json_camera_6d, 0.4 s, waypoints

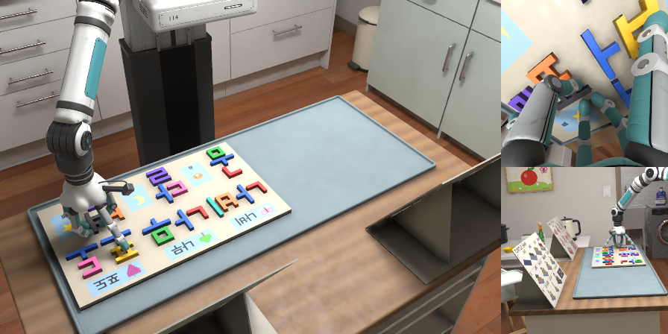R -362 135 1165, -1 76 65, -84 35 -42, 22, tips 0 -19 147, 105 -35 136, 11 15 147, -11 15 147, -108 -35 134. Base. Camera 1698, 1 -76 -65
{"arm": {"position": [-0.362, 0.135, 1.165], "rotation": [0.549, 0.542, -0.636, -0.836, 0.351, -0.423], "gripper": 0.022, "thumb": [0.000, -0.019, 0.147], "index": [0.105, -0.035, 0.136], "middle": [0.011, 0.015, 0.147], "ring": [-0.011, 0.015, 0.147], "little": [-0.108, -0.035, 0.134]}, "base": [0.000, 0.000, 0.000]}

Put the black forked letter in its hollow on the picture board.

{"arm": {"position": [-0.362, 0.094, 1.131], "rotation": [0.542, 0.544, -0.640, -0.840, 0.345, -0.418], "gripper": 0.053, "thumb": [0.000, -0.035, 0.147], "index": [0.112, -0.036, 0.130], "middle": [0.021, 0.029, 0.147], "ring": [-0.021, 0.028, 0.147], "little": [-0.112, -0.037, 0.130]}, "base": [0.000, 0.001, 0.000]}
